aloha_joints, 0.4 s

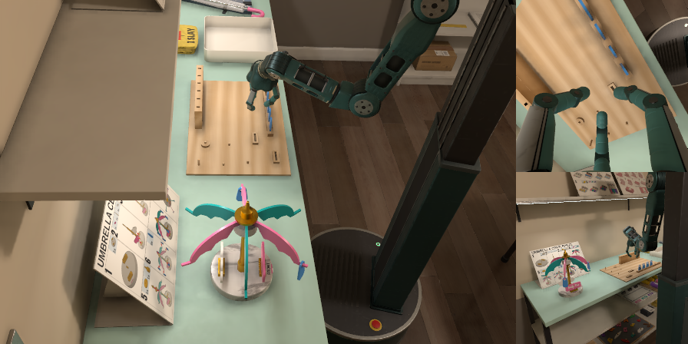R joints 5 9 98 -37 -72 -133, 494 -120 145, 10 -15 -98, -61 77 -18, 42, tips 0 -30 153, 25 15 153, -25 15 153. Torso joints 833. Base. Camera 316 1183 1183, 8 -69 -72, -98 -19 7
[0.086, 0.162, 1.707, -0.644, -1.258, -2.325, 0.28, 0.000, -0.030, 0.153, 0.025, 0.015, 0.153, -0.025, 0.015, 0.153, 0.833, 0.000, 0.000, 0.000]

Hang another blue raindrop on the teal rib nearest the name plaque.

[0.345, 0.234, 1.483, -0.717, -1.156, -2.167, 0.28, 0.000, -0.029, 0.152, 0.025, 0.014, 0.153, -0.025, 0.014, 0.153, 0.833, 0.000, 0.000, 0.000]
